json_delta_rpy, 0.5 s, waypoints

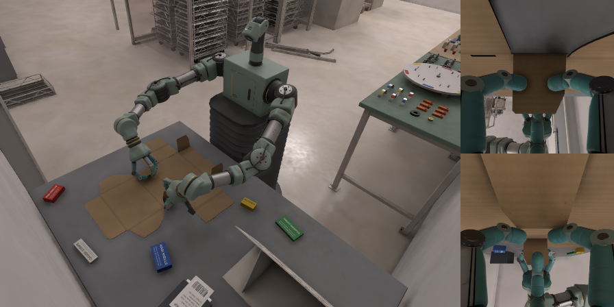R 648 3 47, -1 64 -77, -87 37 32, 32, tips 0 -24 133, 21 12 133, -20 12 133. L 648 145 46, 1 -65 -76, 86 39 -32, 32, tips 0 24 132, 21 -12 132, -21 -12 132. Base. Camera 1033 838 976, -54 -51 -67, -72 69 5

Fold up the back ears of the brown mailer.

{"right": {"position": {"x": 0.2, "y": 19.6, "z": -28.6}, "rotation": {"roll": 0.0, "pitch": -0.2, "yaw": -0.1}, "grip": 0.22, "thumb": {"thumb_x": 0.0, "thumb_y": 0.0, "thumb_z": 0.1}, "index": {"index_x": -0.9, "index_y": 0.0, "index_z": -1.0}, "middle": {"middle_x": -0.4, "middle_y": -0.5, "middle_z": -0.3}}, "left": {"position": {"x": 0.1, "y": -19.0, "z": -29.5}, "rotation": {"roll": 0.0, "pitch": -0.1, "yaw": 0.1}, "thumb": {"thumb_x": 0.0, "thumb_y": -0.1, "thumb_z": 1.0}, "index": {"index_x": 0.2, "index_y": -0.7, "index_z": 0.5}, "middle": {"middle_x": 0.0, "middle_y": 0.0, "middle_z": -0.2}}, "base": {"forward": 0.0, "left": -0.1, "turn_left": 0.0}}
